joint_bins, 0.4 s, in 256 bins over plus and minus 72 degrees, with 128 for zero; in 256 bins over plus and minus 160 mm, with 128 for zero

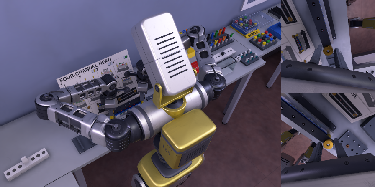R joints 98 30 -113 118 -93 70 -147, 350 -85 153, 0 0 -100, 81 -58 0, 35. L joints 89 36 -104 120 82 -78 148, 346 104 153, 0 0 -100, -89 46 0, 35. Torso joints 480. Base. Camera -383 428 1216, 54 -37 -76, -53 -84 3

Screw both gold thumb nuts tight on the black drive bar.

128 127 128 128 128 129 104 0 127 129 130 128 128 127 152 0 127 128 128 128
